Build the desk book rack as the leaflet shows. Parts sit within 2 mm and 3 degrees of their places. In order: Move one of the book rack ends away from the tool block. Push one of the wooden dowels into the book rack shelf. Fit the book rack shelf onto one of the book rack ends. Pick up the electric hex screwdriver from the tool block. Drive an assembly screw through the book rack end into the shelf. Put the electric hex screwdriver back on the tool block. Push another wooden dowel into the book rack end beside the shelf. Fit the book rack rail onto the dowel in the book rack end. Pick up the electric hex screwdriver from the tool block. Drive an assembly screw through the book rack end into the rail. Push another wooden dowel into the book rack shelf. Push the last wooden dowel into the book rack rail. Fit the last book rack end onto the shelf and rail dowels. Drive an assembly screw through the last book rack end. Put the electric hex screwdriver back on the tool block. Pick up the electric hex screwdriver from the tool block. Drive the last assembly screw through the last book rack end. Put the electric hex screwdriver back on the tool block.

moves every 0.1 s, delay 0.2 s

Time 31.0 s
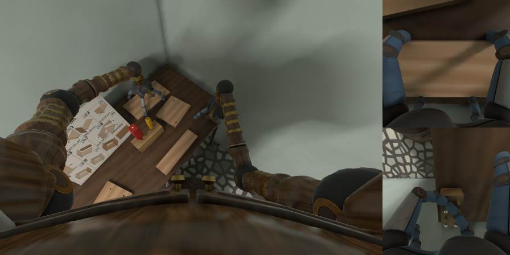C565 R536726374500600501493499600001t500490662i632500668m500511661r368500668e554671271 L418735413500600501507501400195t500621670i617505673m492385673r384493673e382620325

Ri492500505r508500505 L501500499t495468509
R501497499i491500505r509500505 L501493499t495468509
R501492499 L501484499t495468509e496491503
R501484499 L501473500t495468509e492486503
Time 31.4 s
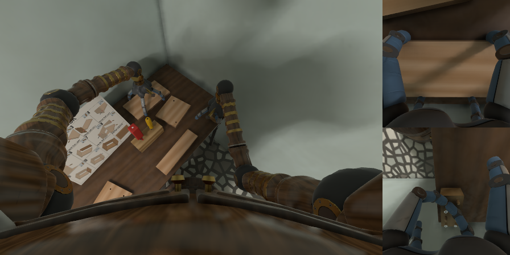C565 R536725373500600500493500600002t500490662i622500674m500511661r378500674e554671271 L418735413500600500507500400195t500621670i616505673m492385673r384493673e382620325

R501479498t500520481i497500501r504500501 L500462499t495468509e488484502
R501481498 L501455498t495467509e486482502
R501486498i497500501r502500501 L501448499t495467509e486478504
R501493499 L501445500t495467509r539532506e486476503
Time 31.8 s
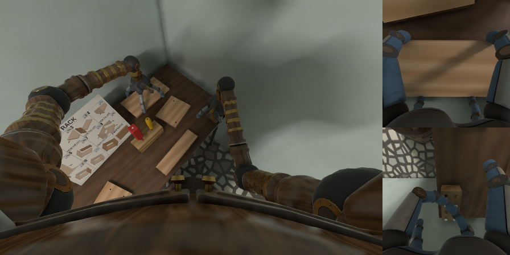C565 R537718373500600500493500600001t500490662i617500676m500511661r384500677e554671272 L419721413500600501507501400195t500621670i617505673m492385673r384493673e375613324

R501498500 L501444500t495467509e487475503
L501446499t495467509e489476504
L501449499t494467509e492477505
L501460499t494467509e495482504
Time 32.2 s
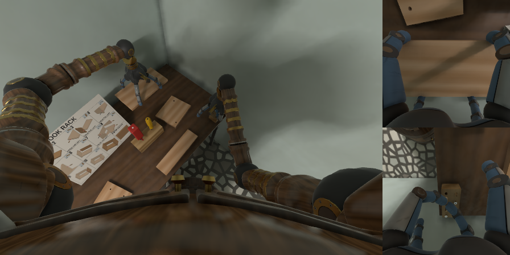C565 R537716373500600500493500600001t500490662i616500677m500511661r384500677e554670273 L419698413500600501507501400195t500621670i617505673m492385673r384493673e367602324

L501472499t494466509i459471507e499488505
L501486499t494466509e502494505
L501494500t494466509e503498503
L501497499t494466509e503500503
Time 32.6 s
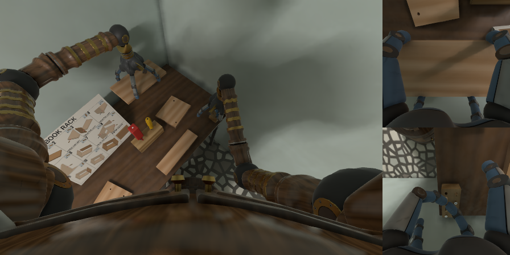C565 R537716373500600500493500600001t500490662i616500677m500511661r385500677e554670273 L419686413500600500507500400195t500621670i617505673m492385673r384493673e365596325

Lt494466509e503500503
Lt494466509r540532506
Lt494466509
R501499498 Lt494466509
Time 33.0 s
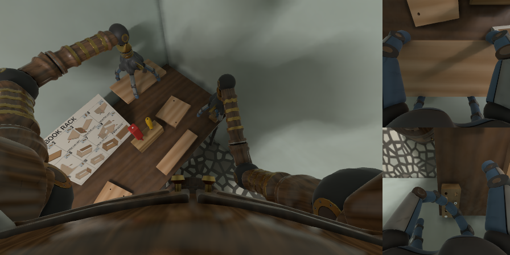C565 R537716373500600500493500600001t500490662i616500677m500511661r385500677e554670273 L419686413500600500507500400195t500621670i617505673m492385673r384493673e365596324

R501496499e499496503 L501494499t494466509e503496503
R500490499e499490503 L501488499t494466509e503490503
R500483499e500483504 L501480499t494466509e503484503
R502478499e500479504 L501475498t494466509m532538506e502480502
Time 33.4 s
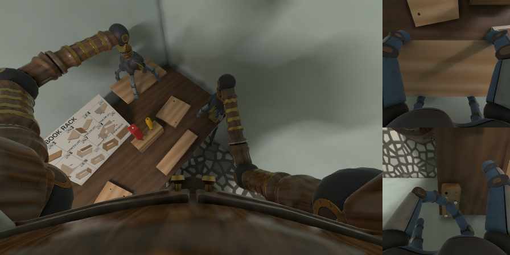C565 R536716373500600500493500600001t500490662i616500677m500511661r385500677e554670272 L419686413500600500507500400195t500621670i617505673m492385673r384493673e365596324

R502473499e500478505 L501470498t494466509e502477502
R501476499e500478504 L501473499t494466509e503479503
R501478499e500478504 L501476499t494466509e503480503
R500479499e500479503 L501478499t494466509e503480503
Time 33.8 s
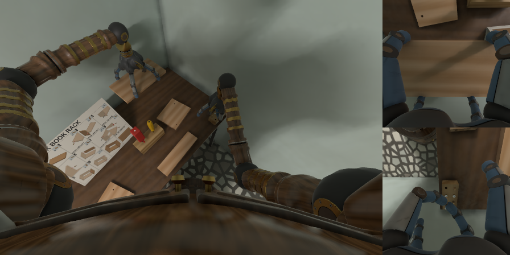C565 R537715373500600500493500600001t500490662i616500677m500511661r385500677e554671273 L419684413500600500507500400195t500621670i617505673m492385673r384493673e364596325

R500480499e499479503 L501477499t494466509e503480503
R501481498e499479503 L501477498t494466509e503480503
R501480498e500479503 L502477498t494466509e503480503
R502479499e500479504 L501477499t494466509e503481503
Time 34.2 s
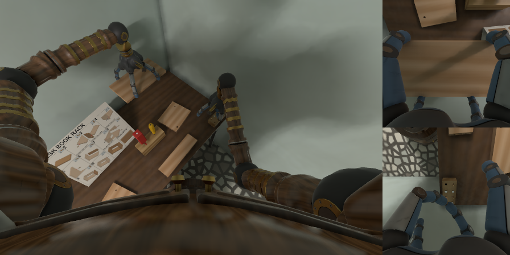C565 R536715373500600500493500600001t500490662i616500677m500511661r385500677e554670273 L419684413500600500507500400195t500621670i617505673m492385673r384493673e364595324

R501480499e500479504 L501478499t494466509e503481503
R501481499e500479503 L501479498t494466509e503481503
R501484499e500479503 L501481498t494466509e504482503
R501490499e500484502 L501487499t494467509e504487503
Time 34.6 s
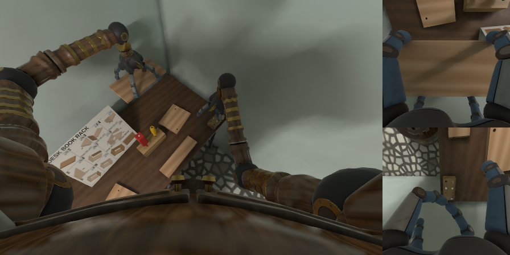C565 R537715373500600500493500600001t500490662i616500677m500511661r385500677e554670273 L419684413500600500507500400195t500621670i617505673m492385673r384493673e364595324

R501496498 Lt494467509e504495503
Lt494466509
Lt494466509
Lt494466509
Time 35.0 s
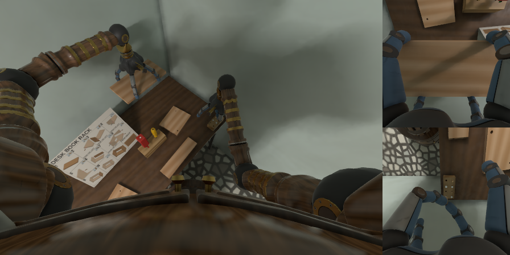C565 R537717373500600500493500600001t500490662i616500677m500511661r385500677e554670272 L419686413500600500507500400195t500621670i617505673m492385673r384493673e365596324

Lt494467509
Lt494467509 B499500501
R501499499 Lt494466509 B493502508
Lt494466509 B484505518
Lt494467509 B473508529
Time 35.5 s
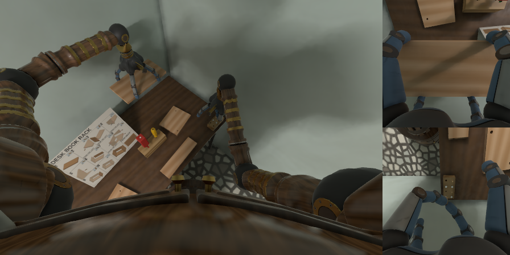C565 R536716372500600500493500600001t500490662i616500677m500511661r385500677e554670271 L419686412500600500507500400195t500621670i617505673m492385673r384493673e364596322

Lt494467509 B464510538
Lt494467509 B456512547
R499498497501500499500 Lt494467509 B450514554
R501499499 Lt494467509 B444515561
